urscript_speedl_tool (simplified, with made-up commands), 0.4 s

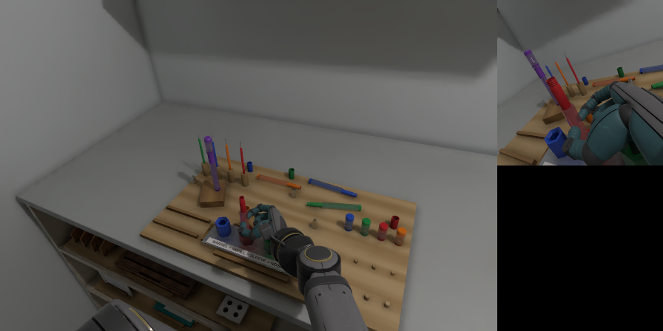R -54 473 454, -86 35 37, 40 2 91, 5, tips 15 26 90, 16 50 92, 5 38 54. Base. Camera 1354, -5 59 81, 100 9 0

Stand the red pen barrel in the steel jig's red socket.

speedl(in_tool([0.001, 0.001, 0.000, 0.00, 0.00, 0.00]), a=5)
rq_move(235)
set_thumb([0.002, -0.013, 0.003])
set_index([-0.001, 0.013, 0.004])
set_middle([0.000, 0.000, 0.000])
set_base([0.000, 0.000, 0.000])
